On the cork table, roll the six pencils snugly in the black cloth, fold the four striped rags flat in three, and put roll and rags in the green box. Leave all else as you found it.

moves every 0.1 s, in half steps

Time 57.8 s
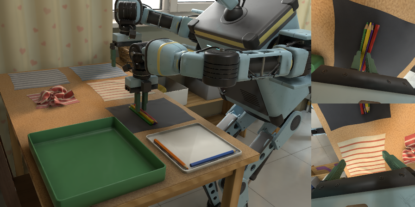C524 R476597560500600500415500447110e480554637 L493624508500600500586500551016e549564456

L502468496
L504476486
L509484475500498500503
L514486458
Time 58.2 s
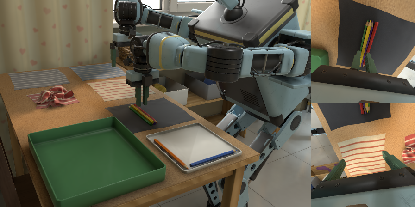C524 R476597560500600500415500447110e480554637 L494618506500600500586500551016e551560454

L520486439500500500500
L527488422
L529490412501500498503e551490439
L532492407
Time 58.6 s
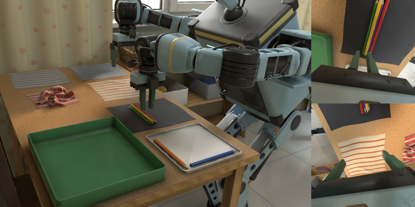C524 R476597560500600500415500447110e480554637 L499615489500600500586500552022e560559442

L532494407
L533498414
L531498420
L532502422e552496461
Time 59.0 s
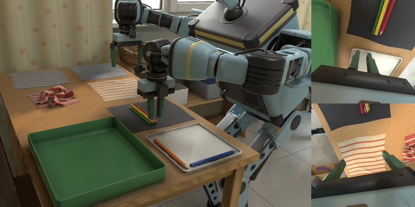C524 R476597560500600500415500447110e480554637 L506614472500600500586500552022e572560431

L531506424
L534510423
L535514424
L534516427
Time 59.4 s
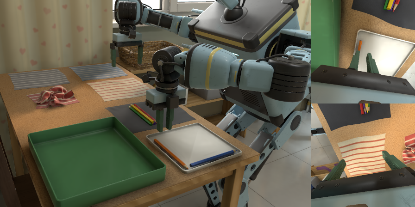C524 R476597560500600500415500447110e480554637 L514616454500600500586500552022e584561423

L528518436
L521518452
L514516469
L506514485
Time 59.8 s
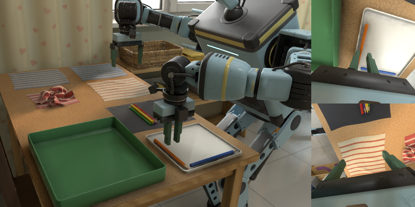C524 R476597560500600500415500447110e480554637 L519619443500600500586500552022e592563419

L502514496e503498499
L500514500
L500514500
L500514500
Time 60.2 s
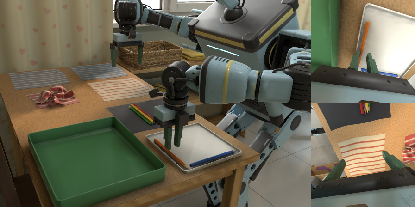C524 R476597560500600500415500447110e480554637 L519623442500600500586500552022e592564419

L500512500
L500508500
hold
hold
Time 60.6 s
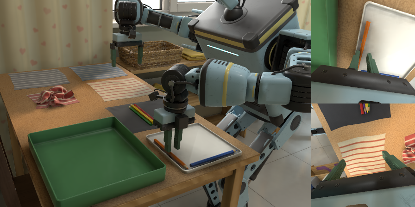C524 R476597560500600500415500447110e480554637 L519624442500600500586500552022e592564419

hold
L500502500
L500506500
L502508501
L501508503
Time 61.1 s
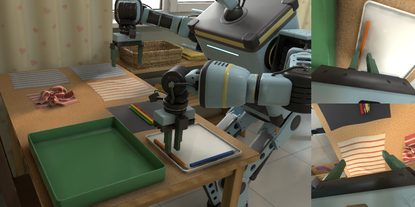C524 R476597560500600500415500447110e480554637 L519626442500600500586500552022e592565419

L501506503
L502506501
L502506501
L502504501
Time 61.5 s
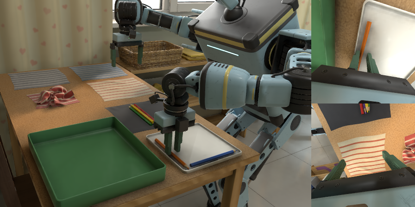C524 R476597560500600500415500447110e480554637 L519627443500600500586500552022e592566419

L502504501
L502506501
L502506501
L502506501
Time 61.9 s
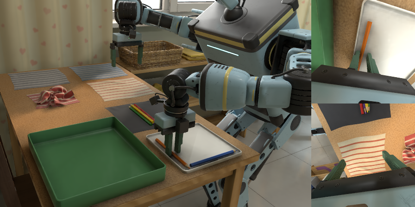C524 R476597560500600500415500447110e480554637 L520628443500600500586500552022e592566419

hold
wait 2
L500500500500500500497
L500500500500500500497
L500500500500500500497
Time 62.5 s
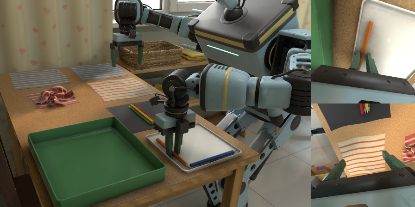C524 R476597560500600500415500447110e480554637 L520628443500600500586500552019e592566419

L500500500500500500497
hold
L500500500500500500497
hold
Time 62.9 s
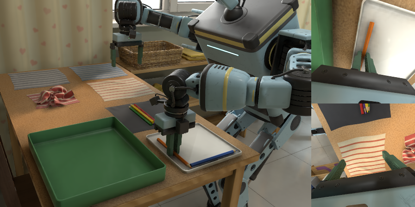C524 R476597560500600500415500447110e480554637 L520628443500600500586500552013e592566419

L500500500500500500497
hold
L500500500500500500497
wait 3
L498500499
L496500498
L496500498
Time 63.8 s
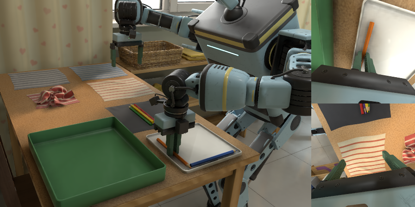C524 R476597560500600500415500447110e480554637 L519628443500600500586500552011e592566419

hold
hold
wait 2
L500488500
L500476500
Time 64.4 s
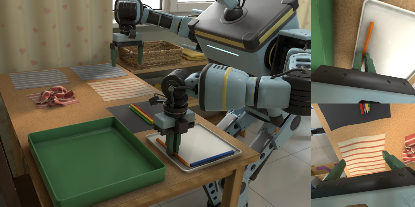C524 R476597560500600500415500447110e480554637 L519628443500600500586500552011e592566419

L500470500
L500472500
L500474500
L500478500
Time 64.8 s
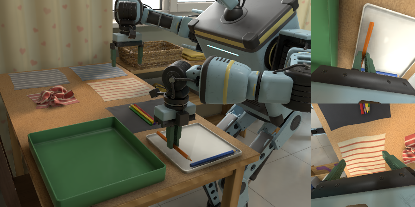C524 R476597560500600500415500447110e480554637 L519621443500600500586500552011e592564419

L497482507
L492482518
L487484534e478484510
L483484549
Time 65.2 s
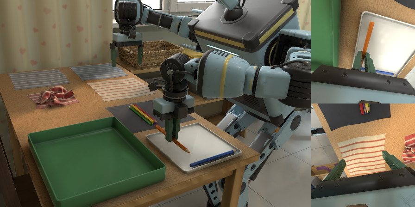C524 R476597560500600500415500447110e480554637 L518618445500600500585500552011e590562420

L479484563
L477486573
L472486579
L470488583e446488533
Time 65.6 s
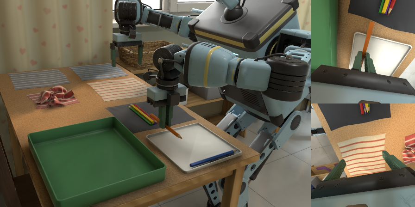C524 R476597560500600500415500447110e480553637 L512614462500600500586500552011e580560425

L471490586
L472492584
L473494578
L475498572
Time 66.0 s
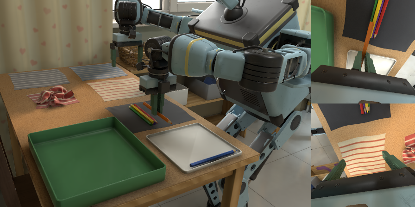C524 R476597560500600500415500447110e480554637 L506612479500600500586500552011e568558434

L476502570e455494544
L476506570
L476510570
L475516572
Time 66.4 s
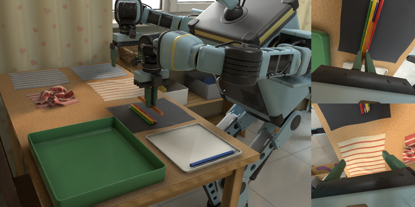C524 R476597560500600500415500447110e480553637 L501614495501600500585499552011e558558444

L476518566
L479518558
L485516544
L490516528e486502522
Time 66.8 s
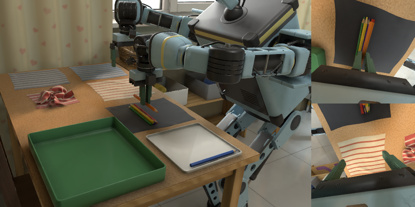C524 R476597560500600500415500447110e480553637 L496617507501600500586499552011e551561454

L494516513
L498512504
L500510500
L500512500
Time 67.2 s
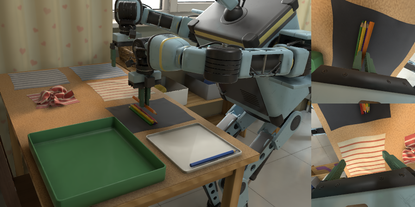C524 R476597560500600500415500447110e480554636 L496620509500600500586500552011e550562455

L500512500
L500510500
L500506500
hold
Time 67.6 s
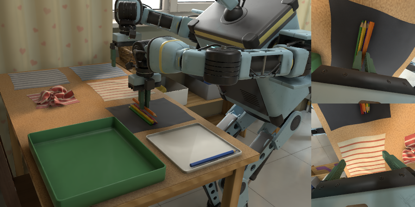C524 R476597560500600500415500447110e480554637 L496622509500600500586499552011e550563455

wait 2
L500502500
L500504500
L500506500
L500506500
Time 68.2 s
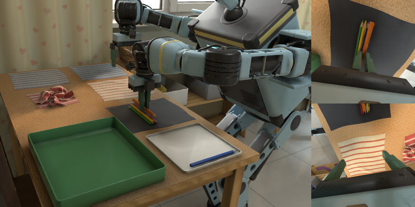C524 R476597560500600500415500447110e480554637 L496623509500600500586499552011e550563455

L498506499
L498506499
L500504500
hold
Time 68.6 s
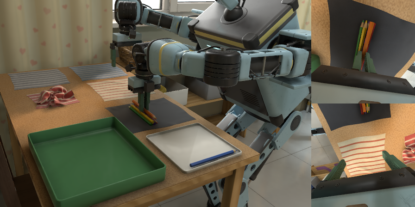C524 R476597560500600500415500447110e480554637 L496624509500600500586500552011e550564455

hold
hold
L500500500500500500505
hold
hold
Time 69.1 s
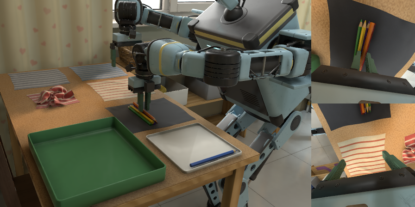C524 R476597560500600500415500447110e480554637 L496624509500600500586500552016e550564455

hold
hold
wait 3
L500484500
L500468500
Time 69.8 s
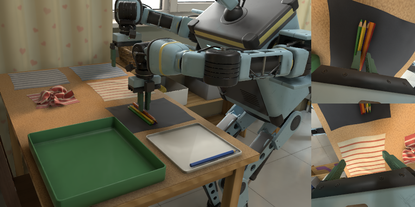C524 R476597560500600500415500447110e480554637 L496623509500600500586499552016e550564455

L500466500
L501472498
L505480493500498500500
L510486487500494500500
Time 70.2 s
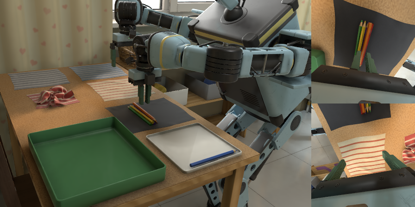C524 R476597560500600500415500447110e480554637 L496617509500600500585500552016e551561454

L520490474500486500500
L529490463500480500503e528486460
L536490452500476500500
L543490447500470500500
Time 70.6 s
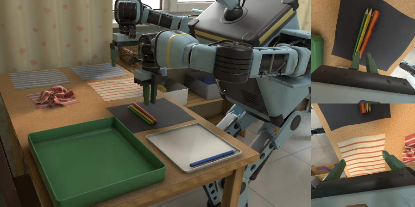C524 R476597560500600500415500447110e480554637 L502615501500600500577500563019e556558446

L548494440500466500500
L550494435498464499500
L554494432498462499500e562492442
L554494432500462500503e568488445
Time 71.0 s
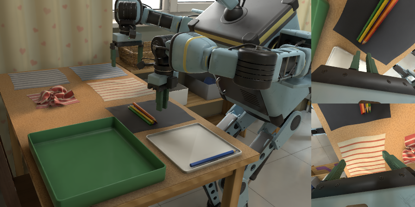C524 R476597560500600500415500447110e480554637 L513613487499600500558501582019e568557434

L554496432501462498500
L550496435501462498500
L548498440501464498500
L544498445498466499500
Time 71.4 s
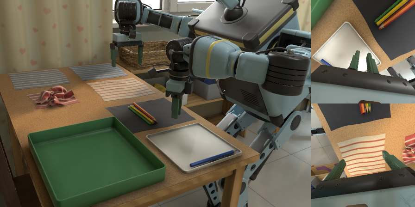C524 R476597560500600500415500447110e480554637 L523612475500600501535500593022e583557424

L538500449498466499500
L537502451500466500500e556498476
L538504449500464500500e557496479
L538506447500464500500
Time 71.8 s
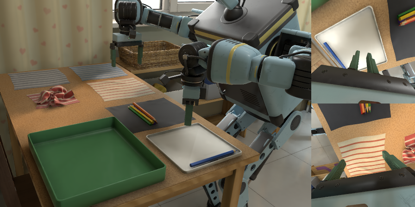C524 R476597560500600500415500447110e480554637 L532613462500600500507500600022e596557418

L538508447500462500500
L539510450501460498500
L537510451499462497500
L534512452498464499500
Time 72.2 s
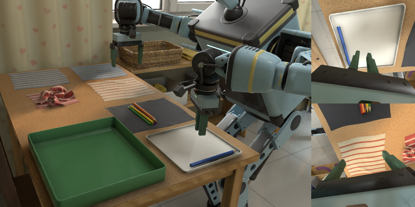C524 R476597560500600500415500447110e480554637 L540614452500600501481499598022e608559415

L533512455500466500500
L530512461500468500500
L525514467500472500500
L521514472500478500500
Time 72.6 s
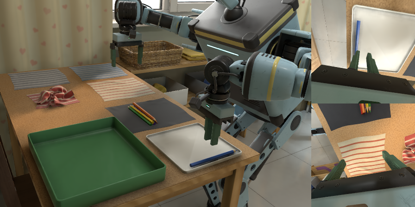C524 R476597560500600500415500447110e480554637 L547617442500600501455499589022e619561414

L513512480498484499500
L508512486498490499500
L505514493e504500500
L501514498e500500500
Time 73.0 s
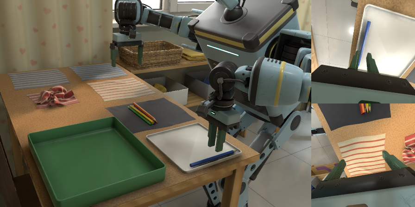C524 R476597560500600500415500447110e480554637 L549620439500600500448500585022e622562414

L499512502
L499512502
L500514500
L498512499
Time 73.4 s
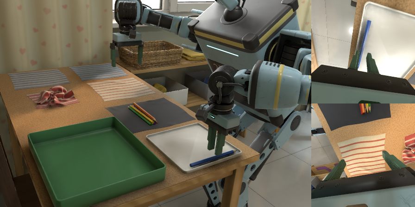C524 R476597560500600500415500447110e480554636 L549623439500600500448500585022e621563414

L500508500
hold
hold
hold
L500502500
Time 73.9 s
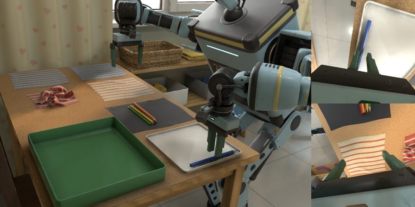C524 R476597560500600500415500447110e480554636 L549624439500600500448500585022e621564413

L500506500
L500508500
L499508502
L497508501
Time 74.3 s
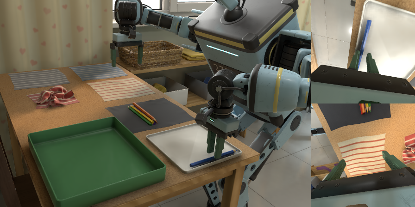C524 R476597560500600500415500447110e480554636 L549626439500600500448500585022e621564413

L497506501
L500504500
L500504500
L499506502
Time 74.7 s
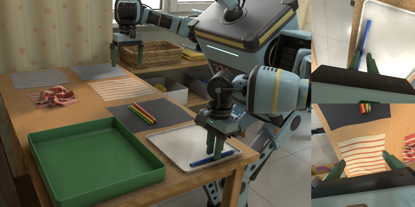C524 R476597560500600500415500447110e480554636 L549627439500600500448500585022e621564413

L499506502
L499506502
L499506502
hold
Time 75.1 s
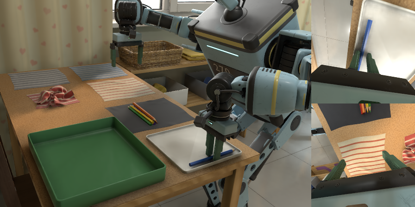C524 R476597560500600500415500447110e480554636 L549628440500600500448500585022e620565413

hold
hold
L500500500500500500497
hold
L500500500500500500497
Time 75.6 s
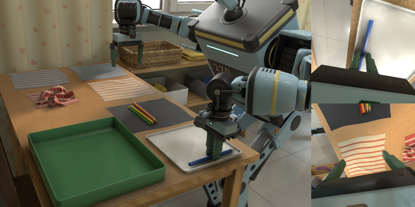C524 R476597560500600500415500447110e480554636 L549628440500600500448500585017e620565413

L500500500500500500497
L500500500500500500497
L500500500500500500497
L500500500500500500497
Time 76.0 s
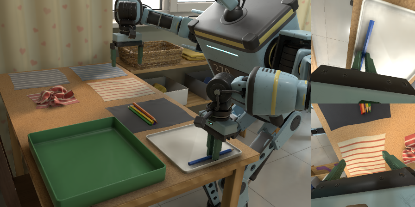C524 R476597560500600500415500447110e480554636 L549628440500600500448500585012e620565413

L500500500500500500497
L500500500500500500497
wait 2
L501500498
hold
L503500499
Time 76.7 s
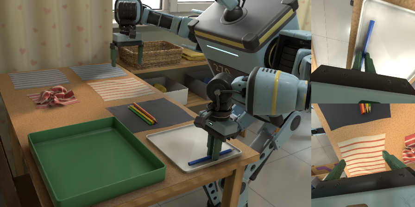C524 R476597560500600500415500447110e480554636 L549628440500600500448500585011e620565413

L503500499
hold
hold
hold
L500486500
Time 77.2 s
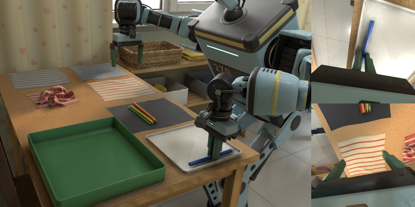C524 R476597560500600500415500447110e480554636 L549628439500600500448500585011e621565413

L500472500
L500466500
L498466499e504482500
L498472499
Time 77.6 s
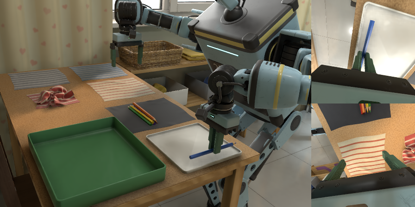C524 R476597560500600500415500447110e480554637 L549622439500600500448500585011e621563414

L500478500
L498482505500502500500
L491482511500506500500
L485484520500514500500
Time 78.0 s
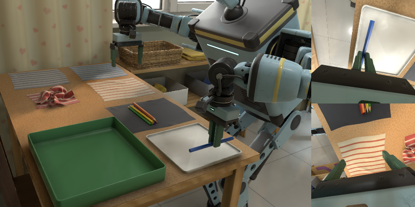C524 R476597560500600500415500447110e480553637 L548617441500600500450500586011e620561414

L479486528500520500500
L471486537500526500500
L466488542500530500500
L463488549502534501500e443484510
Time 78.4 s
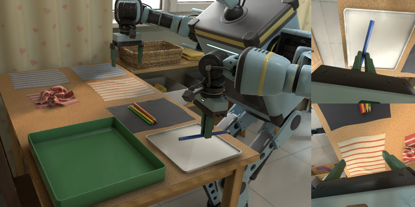C524 R476597560500600500415500447110e480553637 L542614448500600500467500594011e611559414

L459490554502536501500
L456490555500538500500
L457492558500540500500
L457492558500538500500
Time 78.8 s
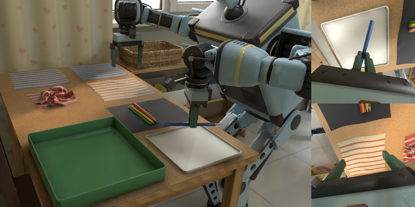C524 R476597560500600500415500447110e480553637 L534612458500600500491500600011e597557418

L456494557500538500500
L457496553502536501500e438492527
L461498550502534501500
L461500550500534500500
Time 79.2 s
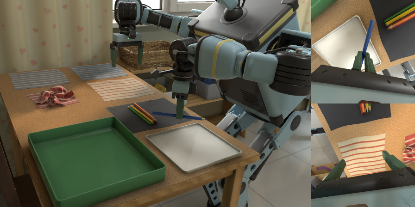C524 R476597560500600500415500447110e480554636 L524611472500600500522500598011e584556423

L458500551500534500500
L456504555500534500500
L453504558500536500500
L450506559502538501500e443500545
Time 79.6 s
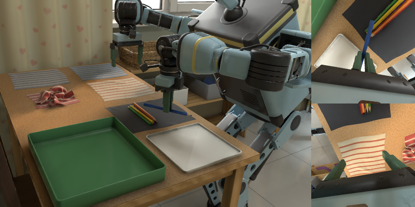C524 R476597560500600500415500447110e480554636 L515612484501600500547500588011e571557432

L449508561501538503500e443498551
L452510560499538502500
L453510558500538500500
L454510554500534500500
